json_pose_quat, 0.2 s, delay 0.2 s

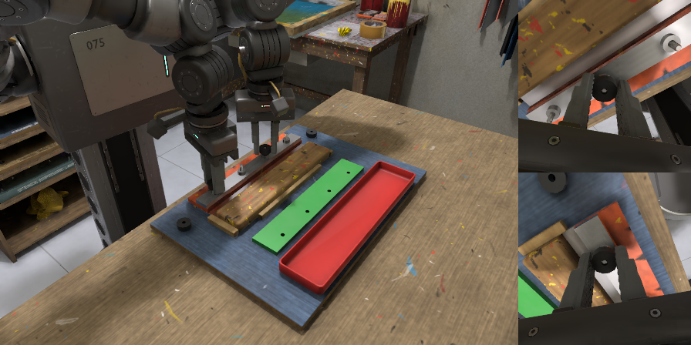R 415 -15 62, -1 0 -100, -99 15 1, 23. L 394 133 63, 0 0 -100, -62 -78 0, 24. Camera 904 -339 507, -60 54 -59, 67 74 -2
{"right": {"position": [0.415, -0.015, 0.062], "rotation": [0.002, 0.653, -0.757, -0.002], "gripper": 0.023}, "left": {"position": [0.394, 0.133, 0.063], "rotation": [0.000, -0.944, 0.330, 0.001], "gripper": 0.024}}

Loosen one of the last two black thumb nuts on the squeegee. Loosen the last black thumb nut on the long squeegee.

{"right": {"position": [0.415, -0.016, 0.063], "rotation": [0.000, 0.932, -0.363, 0.001], "gripper": 0.000}, "left": {"rotation": [0.000, -0.988, -0.151, 0.001], "gripper": 0.000}}
